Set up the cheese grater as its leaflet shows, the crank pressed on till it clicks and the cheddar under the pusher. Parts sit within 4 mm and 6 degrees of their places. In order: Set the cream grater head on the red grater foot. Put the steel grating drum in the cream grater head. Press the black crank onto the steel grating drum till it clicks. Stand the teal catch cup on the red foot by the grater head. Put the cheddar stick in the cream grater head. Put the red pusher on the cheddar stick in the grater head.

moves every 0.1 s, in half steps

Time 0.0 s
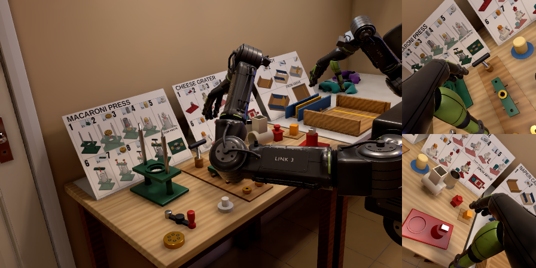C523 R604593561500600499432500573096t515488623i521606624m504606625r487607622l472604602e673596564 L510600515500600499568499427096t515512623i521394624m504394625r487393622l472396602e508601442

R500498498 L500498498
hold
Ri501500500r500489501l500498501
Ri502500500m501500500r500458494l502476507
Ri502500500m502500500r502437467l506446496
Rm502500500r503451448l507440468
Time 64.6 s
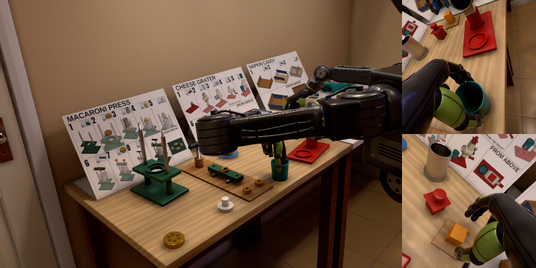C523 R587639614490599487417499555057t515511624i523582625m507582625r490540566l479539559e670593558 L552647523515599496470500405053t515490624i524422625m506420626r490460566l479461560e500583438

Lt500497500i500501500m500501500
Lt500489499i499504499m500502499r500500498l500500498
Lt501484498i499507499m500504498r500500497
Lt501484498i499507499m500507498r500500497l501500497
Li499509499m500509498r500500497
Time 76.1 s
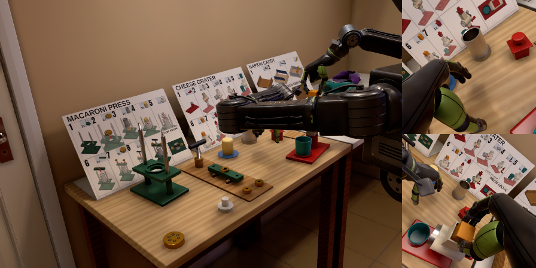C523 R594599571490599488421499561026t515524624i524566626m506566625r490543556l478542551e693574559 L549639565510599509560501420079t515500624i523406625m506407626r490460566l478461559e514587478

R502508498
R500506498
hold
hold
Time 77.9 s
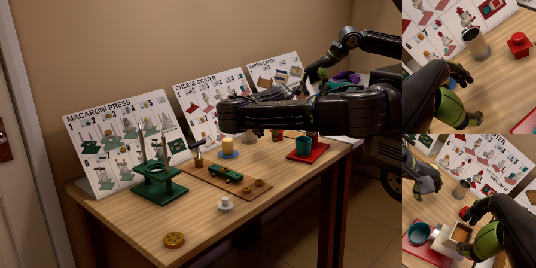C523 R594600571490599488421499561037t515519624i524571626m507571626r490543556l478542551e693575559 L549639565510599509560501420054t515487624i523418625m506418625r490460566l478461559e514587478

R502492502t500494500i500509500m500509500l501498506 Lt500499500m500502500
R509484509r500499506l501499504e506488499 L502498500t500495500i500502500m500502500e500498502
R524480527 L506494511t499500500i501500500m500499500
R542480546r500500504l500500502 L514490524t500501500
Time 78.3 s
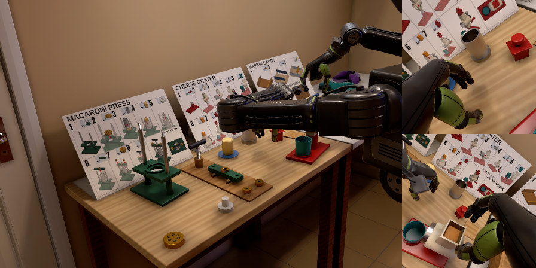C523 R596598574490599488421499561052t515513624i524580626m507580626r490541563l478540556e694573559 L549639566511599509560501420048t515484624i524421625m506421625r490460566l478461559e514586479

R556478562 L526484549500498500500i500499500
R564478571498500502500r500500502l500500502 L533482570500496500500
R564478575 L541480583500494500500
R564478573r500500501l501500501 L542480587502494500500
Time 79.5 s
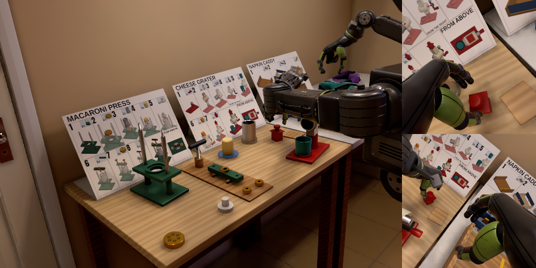C523 R621589606488599488421498561052t515513624i524580626m507580626r490541566l478539559e703572556 L566637604511599510565500424051t515486624i524420625m506420625r490460566l478461559e550586508

R500498498
hold
hold
hold
hold
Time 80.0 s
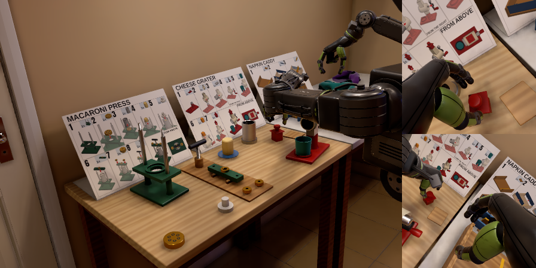C523 R621589606488599488421498561052t515513624i524580626m507580626r490541566l478539559e703572556 L567637604511599510565500424051t515486624i524420625m506420625r490460566l478461559e550586508

R497498494
hold
R497498496
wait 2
L497504496t500495500i500505500m500505500
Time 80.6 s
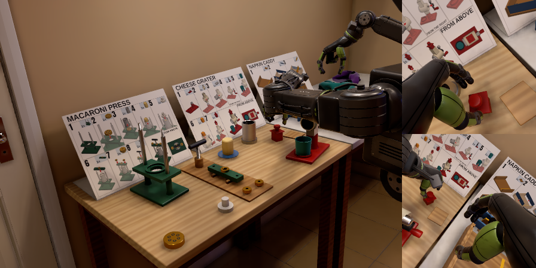C523 R621589606488599488421498561052t515513624i524580626m507580626r490541566l478539559e703572556 L567637604511599510565500424051t515486624i524420625m506420625r490460566l478461559e550586508

L497510496
L497516496502500498500t500495500i500505500m500505500
L498518498t500496500i500505500m500505500
L497516496t500496500i500505500m500505500
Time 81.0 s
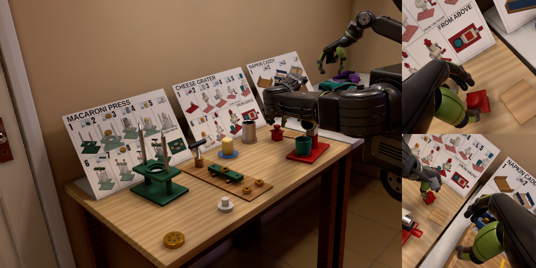C523 R621589606488599488421498561052t515513624i524580626m507580626r490541566l478539559e703572556 L566641605512599511565500424039t515481624i524426625m506426625r490460566l478461559e550588507

L499510496t500496500i500505500m500505500
R500496498 L499506496t500496500i500505500m500505500
Lt500496500i500505500m500505500
Lt500495500i500505500m500505500
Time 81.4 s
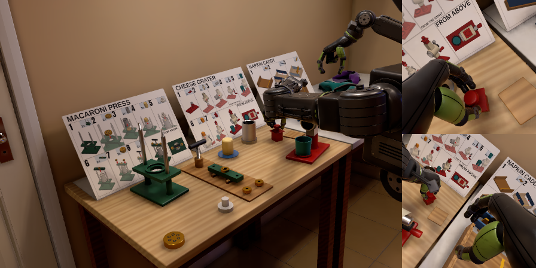C523 R621589606488599488421498561052t515513624i524580626m507580626r490541566l478539559e703572556 L566643604512599511565500424028t515476625i524433626m506433625r490460566l478461559e550589507

Lt500495500i500505500m500505500
Lt500495500i500505500m500505500
L500498498t499500500i500506500m500500499
Li500506499
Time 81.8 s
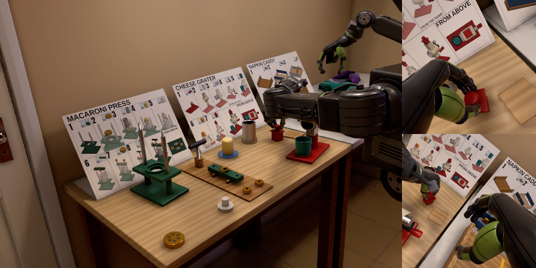C523 R621589606488599488421498561052t515513624i524580626m507580626r490541566l478539559e703572556 L566643605512599511565500424022t515474625i524439626m506436626r490460566l478461559e550589507

Lt500493498i500502499m500504498
Lt501485496i499503498m500508498r500499498l501500498
Lm500507499r500500497
Lt501485497i499505499m500507498r500500497l501500497
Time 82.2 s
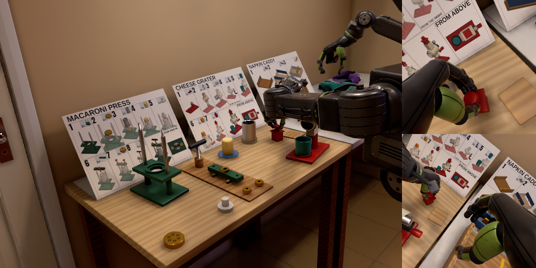C523 R621589606488599488421498561052t515513624i524580626m507580626r490541566l478539559e703572556 L566643605512599511565500424019t515472624i524440625m506436625r490460564l479461558e550589507

Lt501485496i499506498m500508497r500500497
L497498496m500509497r500500497l500500498
L497498494t502485496r500500497l500500498
Lt502484496r500500497l500499498
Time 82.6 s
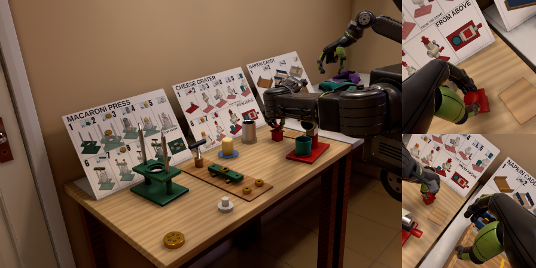C523 R621589606488599488421498561052t515513624i524580626m507580626r490541566l478539559e703572556 L566643604512599511565500424019t515472625i524440625m507436626r490460560l479460555e550589507

Ll500499498
Lt501483495m499509496r500499497l500499498
Lm499510496l500499498
L500490498t501483495i499507498l500499498
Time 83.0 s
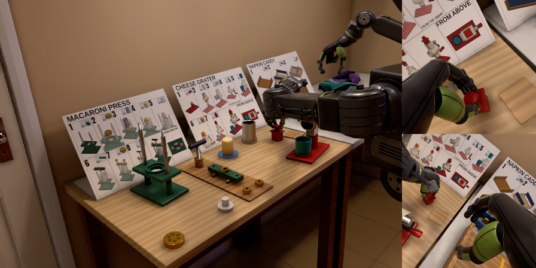C523 R621589606488599488421498561052t515513624i524580626m507580626r490541566l478539559e703572556 L566643604512599511565500424018t516472625i524440625m506436625r490459557l478459552e550589507

L500474498500502500500r499499499
L501452496500510500500t501482495m500510496
L502430490500522500500r499498499
L508416485500532502500m500511496e468460491
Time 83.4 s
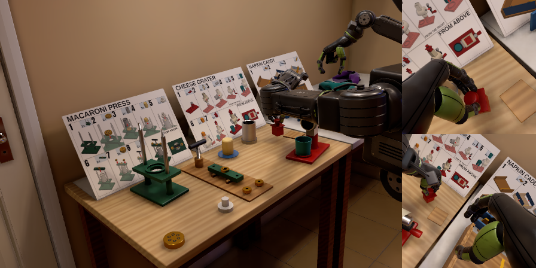C523 R621589606488599487421498561052t515513624i524580626m507580626r490541566l478539559e703572556 L567634604513599510559500419018t516472625i524440625m506436625r490458556l478458551e546585506

L513412478500536502500t501481494e466456487
L520414473500538500500
L524416470500538500500i498507498m499512495
L525418468500538500500
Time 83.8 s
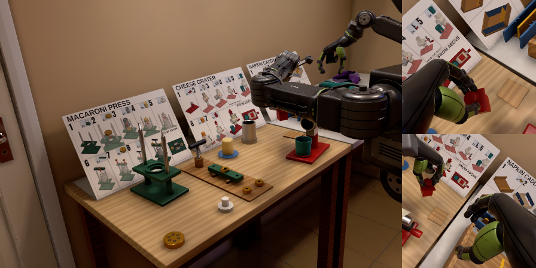C523 R621589606488599488421498561052t515513624i524580626m507580626r490541566l478539559e703572556 L571616599514599506534501406018t516471624i524440625m506436626r490457556l478458551e539577503

L525420464500536500500
L526422462500536500500
L528422461500538500500
L530424461500538500500e495466495
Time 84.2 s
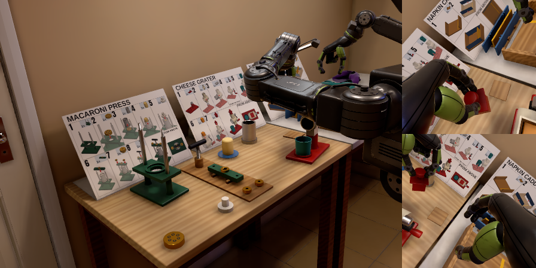C523 R621589606488599488421498561052t515513624i524580626m507580626r490541566l478539559e703572556 L577599591514599502507501400018t516471624i523440625m505437626r490457556l478458551e535571500

L532426459500536502500
L537432452500538502500
R499498496 L542442447500538500500
L544460443500536500500
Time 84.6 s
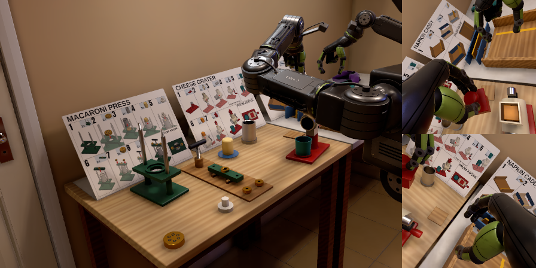C523 R621589606488599488421498561052t515513624i524580626m507580626r490541566l478539559e703572556 L585586583513599499482502402018t516471624i523440625m505437626r490457556l478458551e534565499

L545486440498534500500
L535508452498526500500
L520520473500516500500
L506518489500508498500
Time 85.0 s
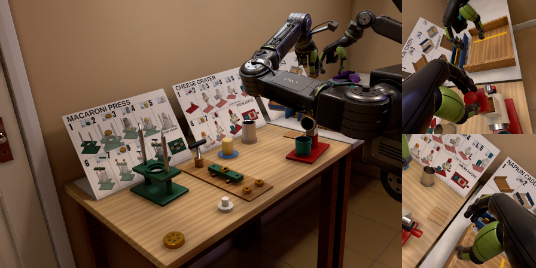C523 R621589606488599488421498561052t515513624i524580626m507580626r490541566l478539559e703572556 L594585572512599496460502408018t516471624i523440625m505437626r490457556l478458551e532567498

L501510496
hold
hold
hold
L499500496502502500500
